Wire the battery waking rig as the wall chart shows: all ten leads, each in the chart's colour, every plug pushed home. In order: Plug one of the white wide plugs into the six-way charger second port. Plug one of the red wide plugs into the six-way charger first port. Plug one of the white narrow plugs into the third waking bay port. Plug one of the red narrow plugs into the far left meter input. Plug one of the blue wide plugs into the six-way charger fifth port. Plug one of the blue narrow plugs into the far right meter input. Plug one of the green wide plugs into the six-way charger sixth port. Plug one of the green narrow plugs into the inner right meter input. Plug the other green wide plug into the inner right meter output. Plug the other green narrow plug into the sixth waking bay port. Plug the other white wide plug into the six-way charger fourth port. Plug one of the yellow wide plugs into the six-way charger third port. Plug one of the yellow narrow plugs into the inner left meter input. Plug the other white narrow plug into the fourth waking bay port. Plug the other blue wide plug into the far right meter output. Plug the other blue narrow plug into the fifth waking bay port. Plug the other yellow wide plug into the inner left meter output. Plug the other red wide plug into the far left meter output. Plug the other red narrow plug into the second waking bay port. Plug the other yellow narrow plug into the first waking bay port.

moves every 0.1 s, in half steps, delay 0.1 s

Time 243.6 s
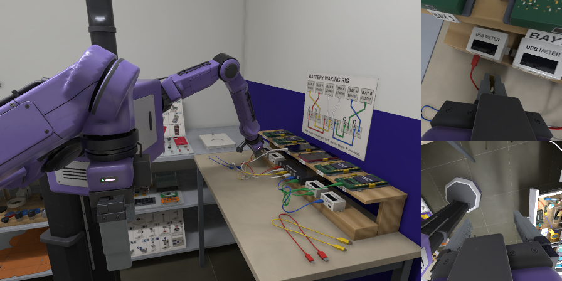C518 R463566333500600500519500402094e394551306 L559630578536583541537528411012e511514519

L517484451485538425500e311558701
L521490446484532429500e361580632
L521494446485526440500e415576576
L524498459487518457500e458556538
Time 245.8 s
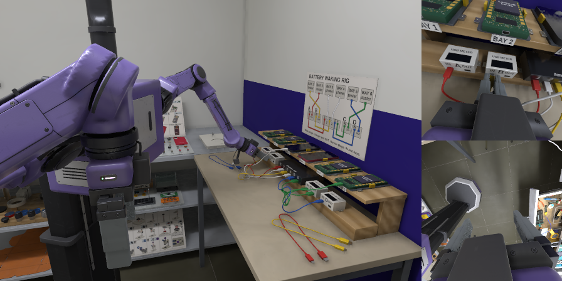C518 R463566333500600500519500402094e394551306 L568627568583553517520500402012e479525557

hold
L510498503
L515498504
L520498503
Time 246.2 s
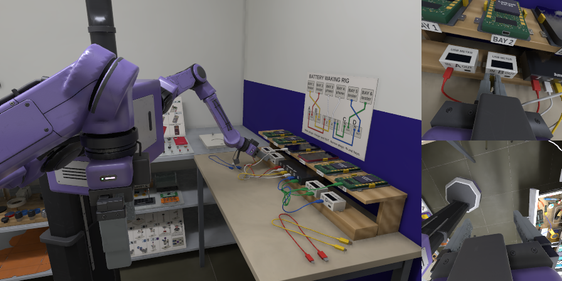C518 R463566333500600500519500402094e394551306 L568627568583554517520500402012e479525557

L524498504
L523498506
hold
L515498504
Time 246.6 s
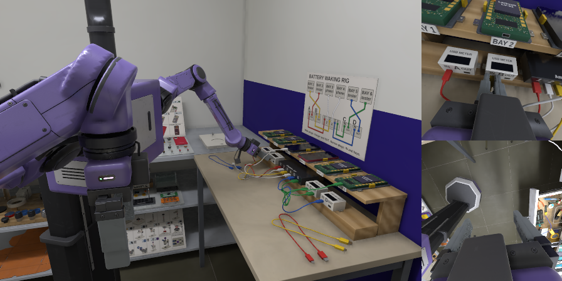C518 R462566333500600500520500402094e394551306 L569627568582554517520500402012e480526557

hold
hold
L506498502
L498498499
L496498499
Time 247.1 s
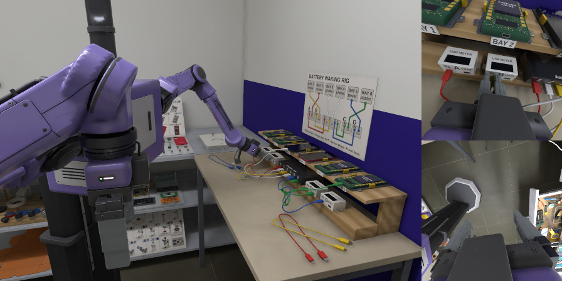C518 R463566333500600500519500402094e394551306 L569627568582554517520500402012e480526557

hold
R499500498 L496498499
hold
hold
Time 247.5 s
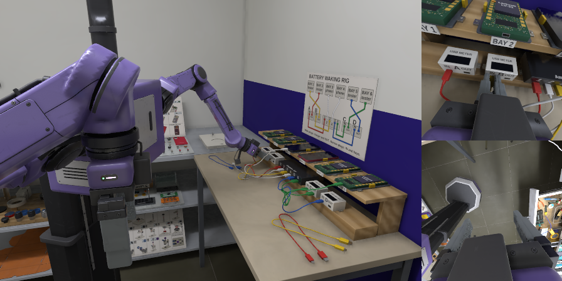C518 R463566333500600500519500402094e394551306 L569627568583553517520500402012e480526557

hold
L496498499500500500510
L496498499500500500507
hold
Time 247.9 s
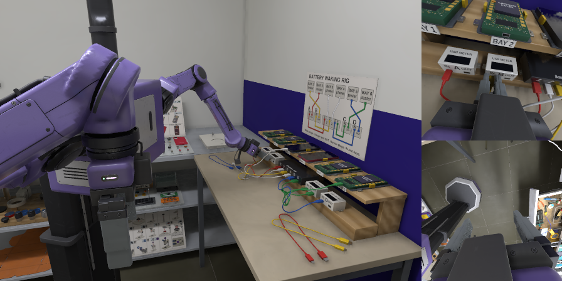C518 R463566333500600500519500402094e394551306 L569627568583553517520500402022e480526557

hold
L494492498
L485476494
L468454489e517428469
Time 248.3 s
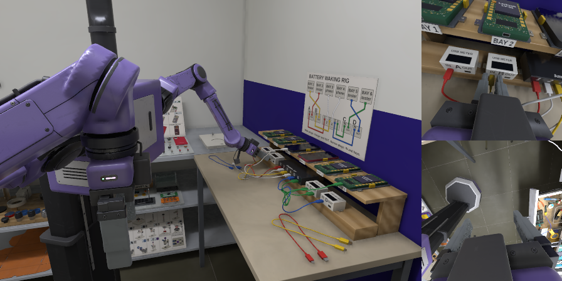C518 R463566333500600500519500402094e394551306 L568626568583553517520500402019e480525557

L450434486e527400447
L440426486500500500506e531390432
L441426488e531398423
L453444491e526424435
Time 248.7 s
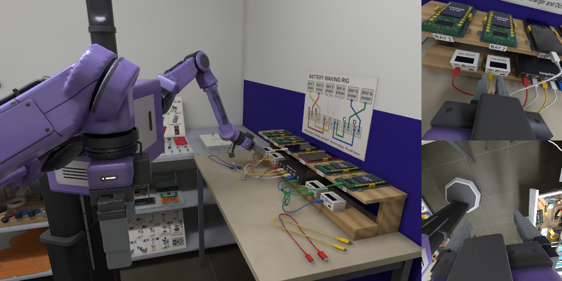C518 R463566333500600500519500402094e394551306 L560616566583553517520500402025e483512550

L472466497e518456457
hold
hold
hold
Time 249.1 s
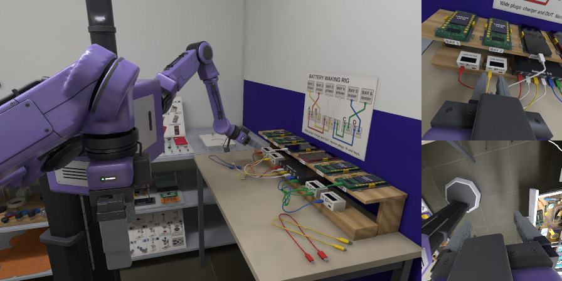C518 R463566333500600500519500402094e394551306 L556610565583553517520500402025e486502542

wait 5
L500502500
L499506498495498503500
L497512497488494507500
L495518496480490511500e504498495
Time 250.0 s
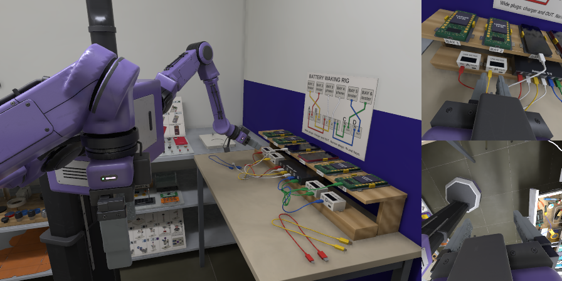C518 R463566333500600500519500402094e394551306 L556611565583553517520500402025e486502542

L493524496473486515500e506496491
L488530497467480522500e509494488
L484534498462474527500e508494488
L477538500461466531500e508494488
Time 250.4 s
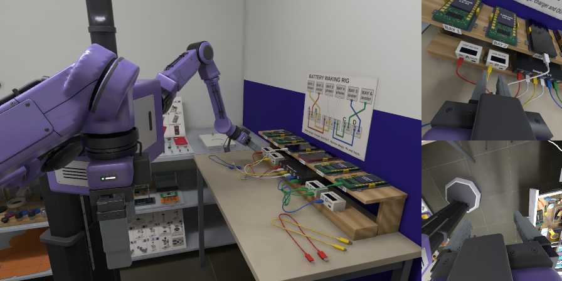C518 R463566333500600500519500402094e394551306 L555614564577562515528488405025e487502541

L470538504460460535500e510494486
L464536509461452537500e510494486
L458532516465444538500e511494484
L452528522471434540500e511494484
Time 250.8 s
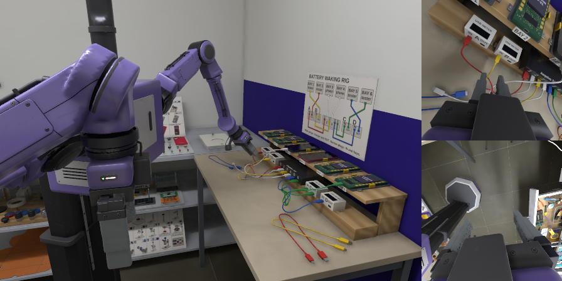C518 R463566333500600500519500402094e394551306 L550620565562578513550475417025e489501539

L447522527477428539500e512494485
L445512533484424537500e512494485
L445504535491422535500e513496483
L448496540500422531500e513496483
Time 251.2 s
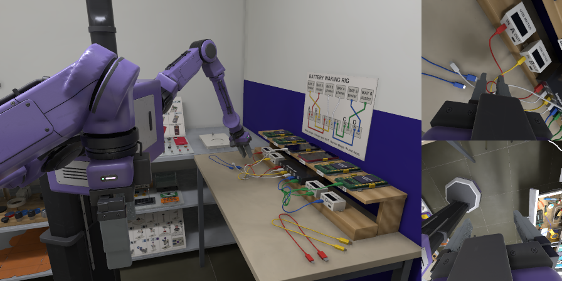C518 R463566333500600500519500402094e394551306 L542624568537591519581478446025e490500536

L449488542507424527500e511496484
L452480541513428522500e510498486
L457476538516434517500e510498486
L463474536517440513500e509498488
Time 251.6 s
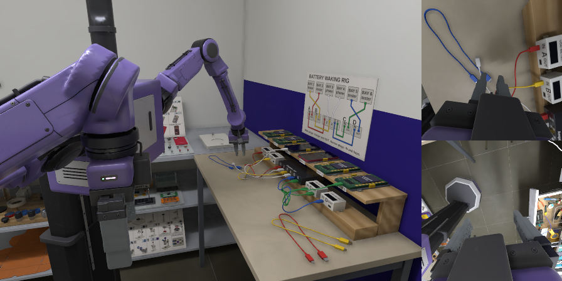C518 R463566333500600500519500402094e394551306 L534623575511594531599493485025e492499534

L469474531518448509500e509498488
L477476525517458507500e506500491
L483482518515470506500e506500493
L488486513512480503500e504500495
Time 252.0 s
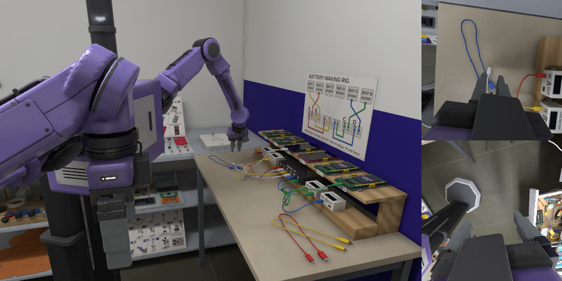C518 R463566333500600500519500402094e394551306 L528619580494591541599499516025e493499532

Le503500497
hold
hold
hold
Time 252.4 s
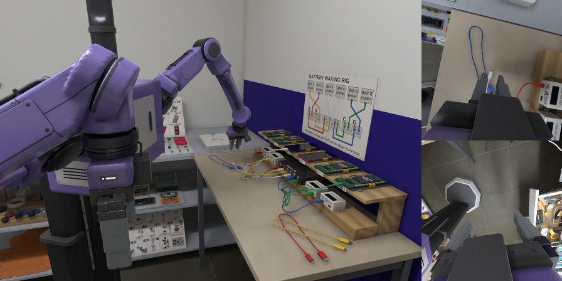C518 R463566333500600500519500402094e394551306 L527617582489589544597500524025e494499532

L500530500494504500500
L501562502488508499500
L501596502482512497500
L503608505483514495500e503576557
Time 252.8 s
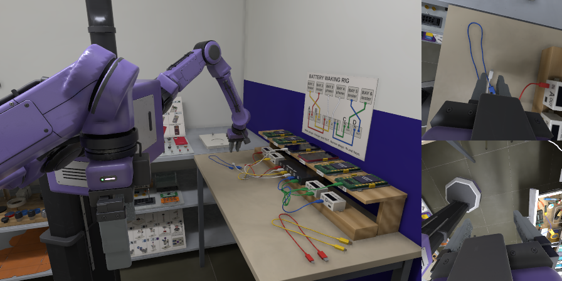C518 R463566333500600500519500402094e394551306 L527623582490591541598501522025e494501534

L501598502486510496500
L500576500492506498500
L501546498
hold
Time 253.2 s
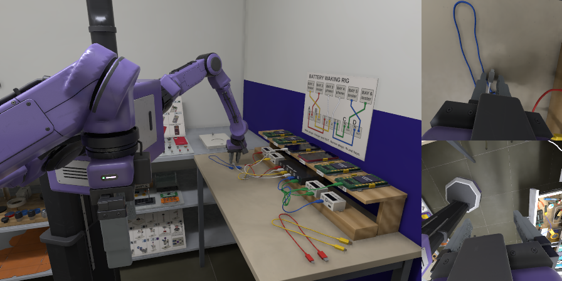C518 R463566334500600500519500402094e394551306 L527638582493593535599501517025e495513541

hold
hold
hold
L498500501500500500475
hold
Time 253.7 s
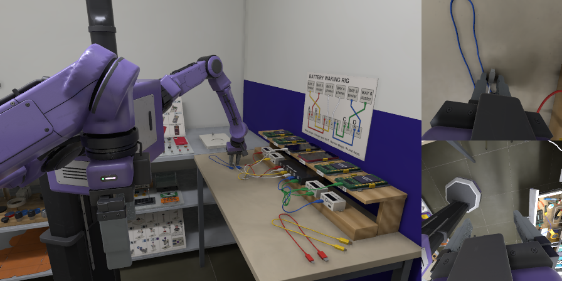C518 R463566333500600500519500402094e394551306 L527640582494593535599500517025e496515541

L500500500
hold
hold
L500500500
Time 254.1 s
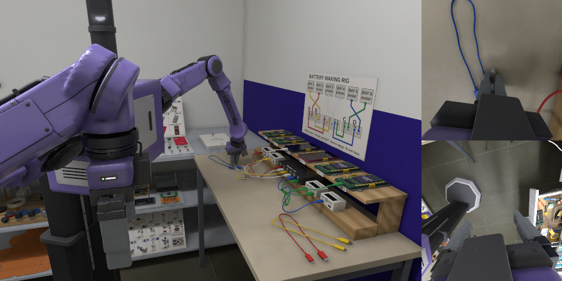C518 R463566333500600500519500402094e394551306 L527640582494593535599500517012e496515541

hold
hold
L501472498
L502444494500502500500
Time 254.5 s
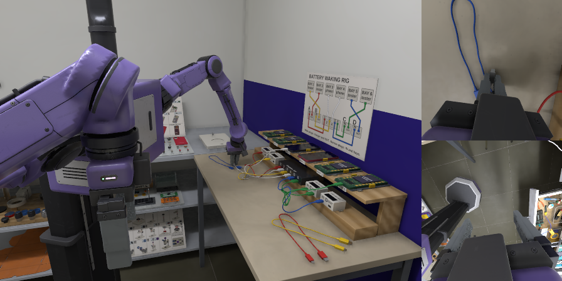C518 R463566333500600500519500402094e394551306 L527640582494593535599501517012e496515541

L504408478500512500500e468420479
L503388457502524501500e459402466
L504382431504538501500e456390447
L506388408504548501500
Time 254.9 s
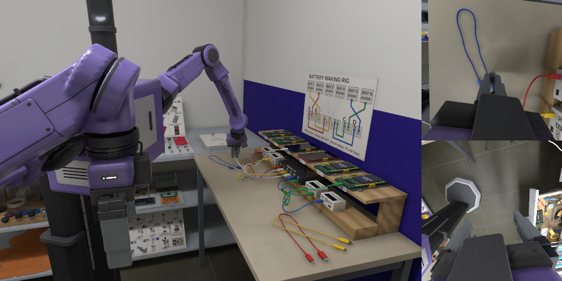C518 R463566333500600500519500402094e394551306 L528626578497593536600500509012e492505539

L511402391504554501500
L515418382504560501500e473414408
L521434375504564501500
L529446371504568499500
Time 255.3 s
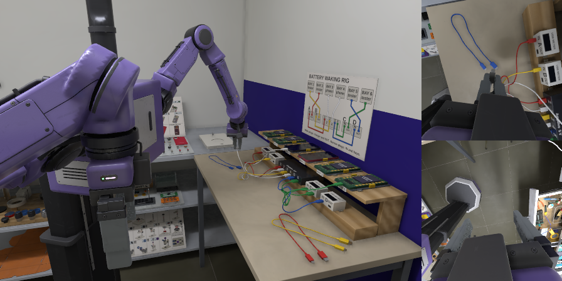C518 R463566333500600500519500402094e394551306 L530610561508592537598500478012e487488526

L536456369504568499500
L540464368502570499500e480466437
L544472369502570499500e482476452
L550478370502570499500e485482463
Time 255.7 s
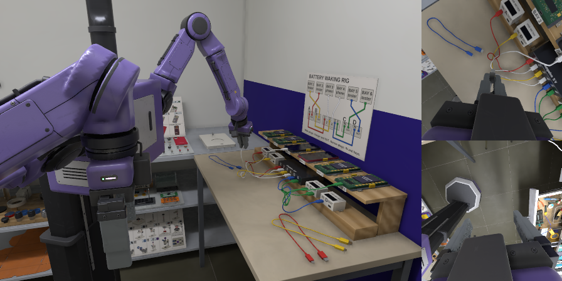C518 R463566333500600500519500402094e394551306 L536602540523591534582501443012e484480511

L559482373501570496500e497492474
L571484376501568496500e505500491
R500500500 L591486388501564496500e516514517
L607490403501560496500e531530539
